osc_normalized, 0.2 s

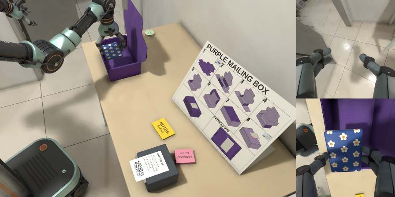R 608 -154 923, 2 -1 -100, 90 -44 2, 74, tips 0 -48 146, 12 44 146, -12 44 146. L 484 385 926, 63 26 -73, -9 -91 -40, 66, tips 0 42 145, 12 -41 147, -12 -41 146. Base. Camera 66 -905 1623, 47 45 -76, 69 -73 -1

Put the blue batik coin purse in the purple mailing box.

[0.004, -0.005, -0.003, 0.000, 0.000, 0.000, 0.05, 0.000, 0.000, 0.000, 0.000, 0.000, 0.000, 0.000, 0.000, 0.000, 0.000, -0.002, 0.001, 0.000, 0.000, 0.000, -0.05, 0.000, 0.000, 0.000, 0.000, 0.000, 0.000, 0.000, 0.000, 0.000, 0.000, 0.000, 0.000]
